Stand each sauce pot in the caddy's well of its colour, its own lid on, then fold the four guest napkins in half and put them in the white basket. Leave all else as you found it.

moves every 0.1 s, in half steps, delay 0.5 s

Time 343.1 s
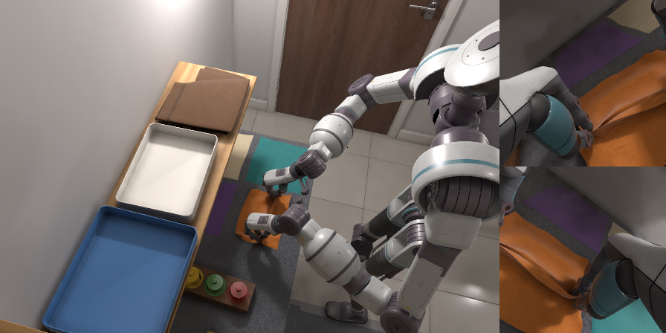C554 R538867484498600500403498523000t520544654i531558653m505557653e631811573 L523867437499600500596501472000t522461652i530444653m506444651e633833355

R500498500
R500500500
hold
L500500500
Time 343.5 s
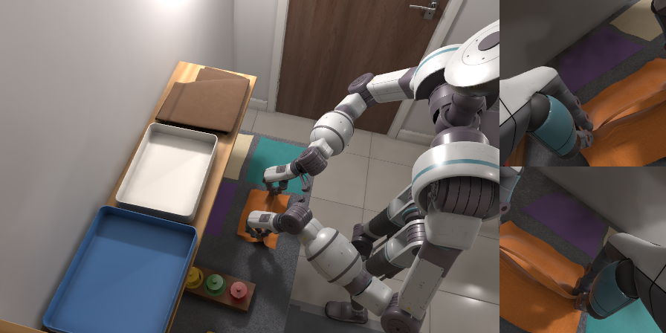C554 R538863484497600500403497523000t520544654i531558653m505557653e631810574 L524862437497600502596503472000t522461652i530444653m506444651e634833354

hold
hold
R502502500
hold
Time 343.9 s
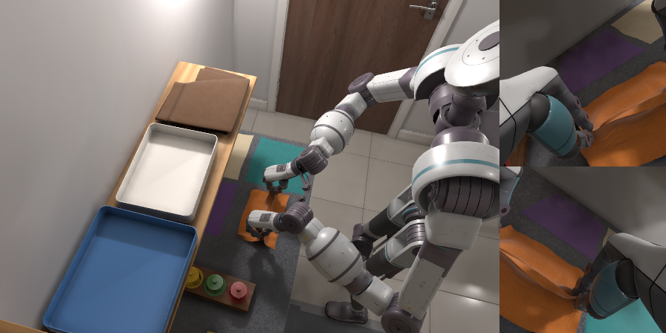C554 R537861484496600499403496523000t520544654i531558653m505557653e631810574 L524862437497600503596503472000t522461652i530444653m506444651e634833354

R502502500
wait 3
R500496500500500502500e496494504 L500496500500500502500
R500488500 L500488498
R498476500 L500476498500498502500
R498466500502502502500 L500466498502496502500
R496456500 L500456500502496502500e490498499
R494450499502502504500 L498450498502496502500
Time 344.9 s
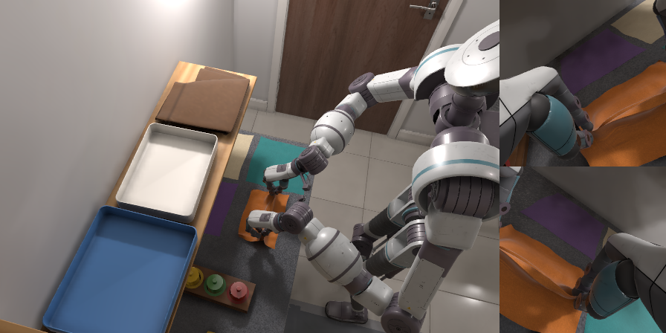C554 R538862484496600499403496523000t520544654i531558653m505557653e631810574 L524861437497600503596503472000t522461652i530444653m506444651e634833354

R490446499 L496448498500498504500
R490450497500500502500e480490502 L498452498500498504500
R488450499500500504500e477488504 L494450499502498502500
R488452499e477488504 L492450499502498502500
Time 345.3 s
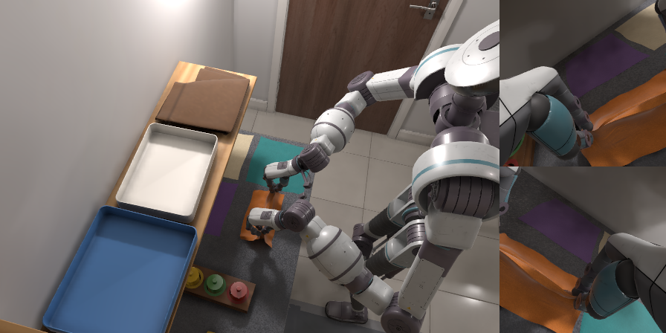C554 R537856484494600500403494524000t520544654i531558653m505557653e630808575 L524856437495600503596505474000t522461652i530444653m506444651e634833354

R488456499500498502500 L490456497502498502500
R486460498 L490462497502498502500
R490474499502498502500 L492472499
R494484499 L496484500
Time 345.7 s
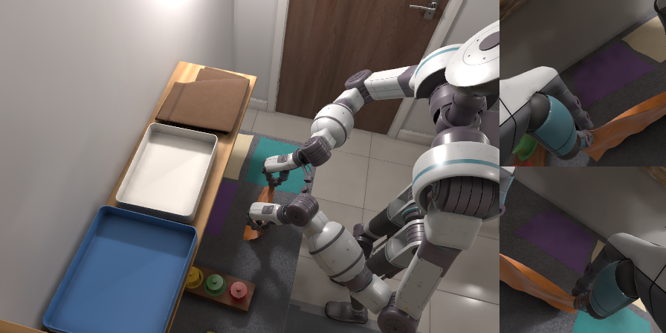C554 R536846484492600500403492524000t520544654i531558653m505557653e627807575 L523846436493600503597508476000t522461652i530444653m506444651e631832354

L498494500
hold
hold
L500500500500500502500
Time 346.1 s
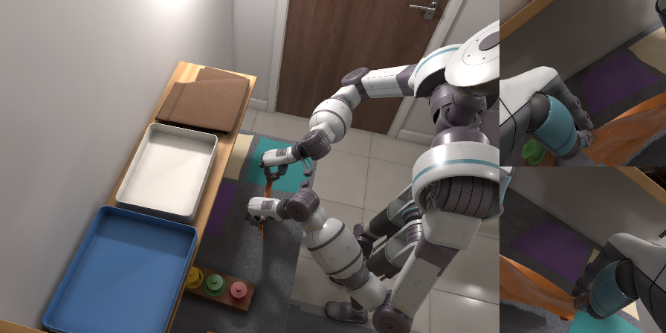C554 R532836483490599500403490523000t520544654i531558653m505557653e623804576 L521835436491599505597510478000t522461652i530444653m506444651e626832355

hold
hold
hold
hold
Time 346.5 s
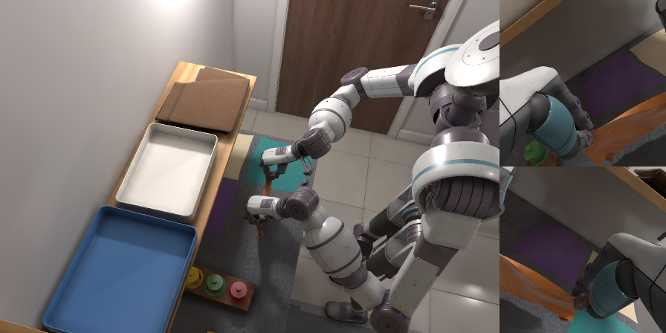C554 R532834483489599500403489523000t520544654i531558653m505557653e622804576 L521834436491599505597510478000t522461652i530444653m506444651e625832356

hold
hold
hold
hold
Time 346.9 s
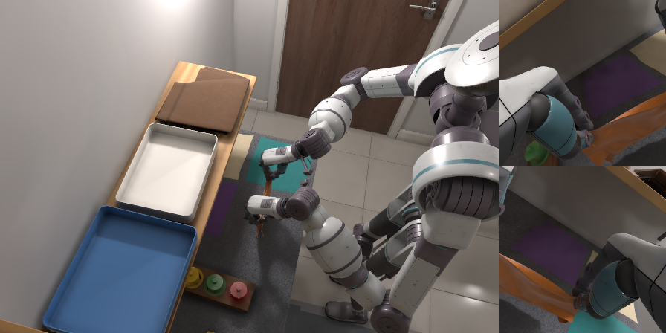C554 R532834483489599500403489523000t520544654i531558653m505557653e622804576 L520834436490599505597511478000t522461652i530444653m506444651e625832355

hold
hold
hold
hold
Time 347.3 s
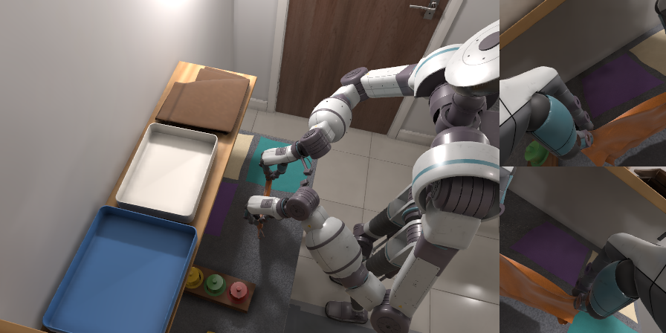C554 R532834483489599500403489523000t520544654i531558653m505557653e622804576 L520834436490599505597511478000t522461652i530444653m506444651e625832355

hold
hold
hold
hold
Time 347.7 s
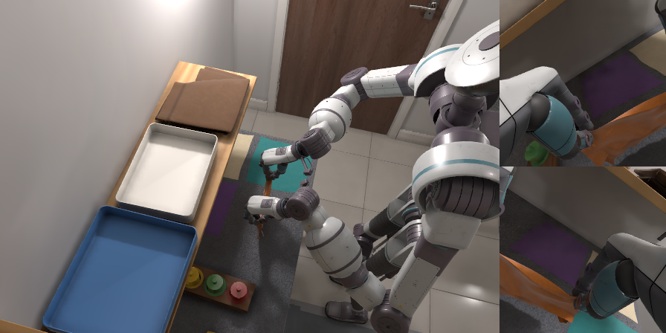C554 R532834483489599500403489523000t520544654i531558653m505557653e622804576 L520834436490599505597511478000t522461652i530444653m506444651e625832355

hold
R498492498500500502500 L498492498
R494482497500500504500 L494482497502500502500
R488466495500500504500 L488466495502500504500
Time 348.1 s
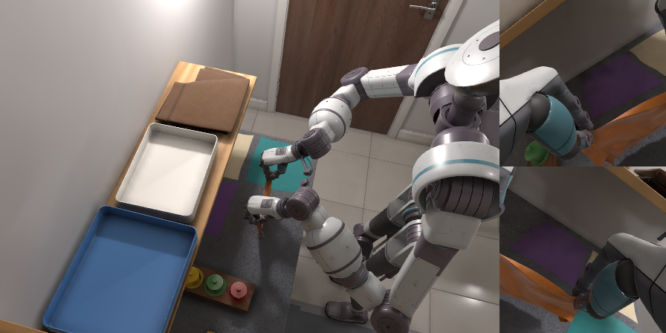C554 R532834483489599500403489523000t520544654i531558653m505557653e622804576 L520834436490599505597511478000t522461652i530444653m506444651e625832355

R485452490499500506500 L485452490502500504500
R479436488501500506500e463486492 L479438488503500506500
R475430487501500506500e455482489 L475432485503500506500
R473428485501500506500e451484485 L473426485501500506500
R473430485501500506500e452486481 L473428485501500506500
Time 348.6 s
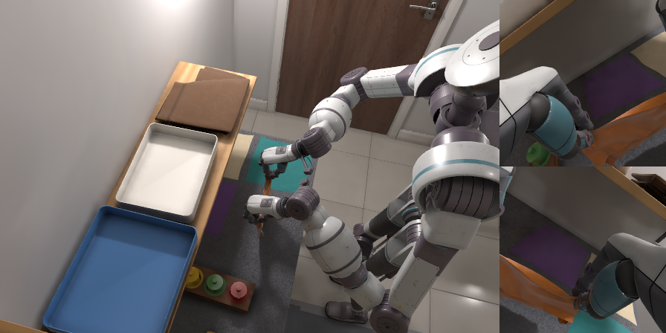C554 R531832483487599500403488523000t520544654i531558653m505557653e621804576 L520831436489599505597512478000t522461652i530444653m506444651e624832355

R473428485501500506500e450482480 L473428485
R474426483502500504500e446480478 L472428483502500504500
R472428483502500504500e446478476 L472428481502500504500
R472430483502500504500e448476474 L472430483502500504500
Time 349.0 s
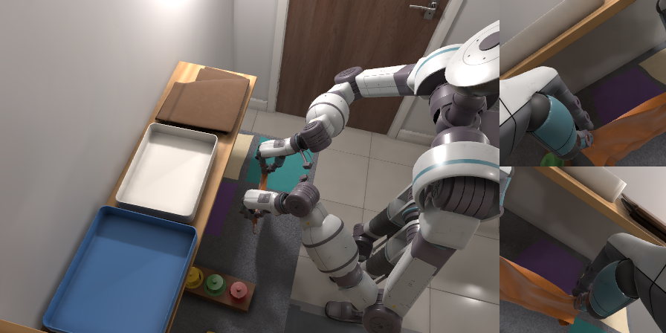C554 R526818480483598500404483522000t520544654i531558653m505557653e614801574 L515818433484598507596517478000t522461652i530444653m506445651e617831355

R474428483501500506500e448474476 L474426483501500506500
R476426483501500506500e450472477 L475428485
R478430484501500506500e452472477 L477430485501500506500
R477424485501500506500e452466477 L478424484501500508500
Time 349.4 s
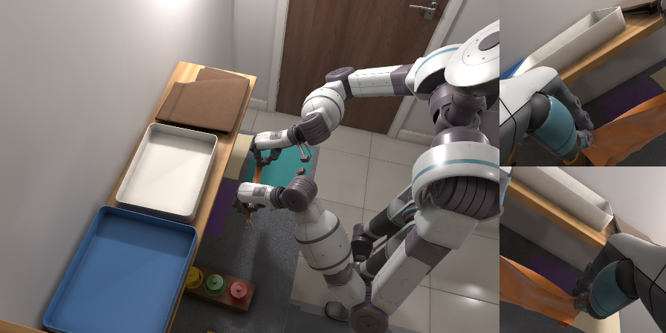C554 R521802477479598501405479522000t520544654i531558653m505557652e603797570 L509802430481598508595521478000t522461652i530444653m506445651e606827355

R479428486501500506500e454466477 L480428484501500506500
R477426485501500506500e454464477 L477426485501500506500
R473428485501500508500e454462475 L473428487501500506500
R469430487503500508500e456462477 L467430488501500506500
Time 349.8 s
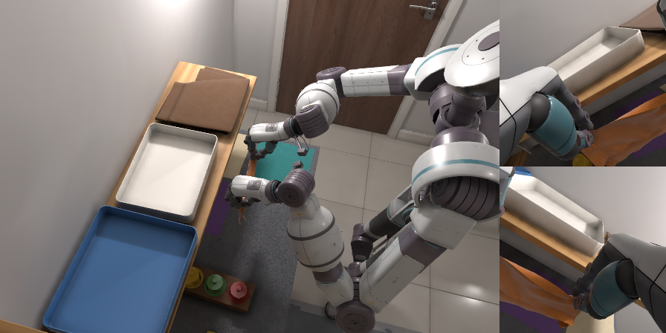C554 R515787473475597502406475522000t520544654i531558653m505557652e592792564 L503787426478597509595524478000t522461652i530444653m506445651e594823356

R463432488501500508500e460460478 L463432488501500508500
R459434490501500506500 L459434488503500508500
R455438491501500506500 L455440491503500506500
R451444493501500506500 L449444492501500506500
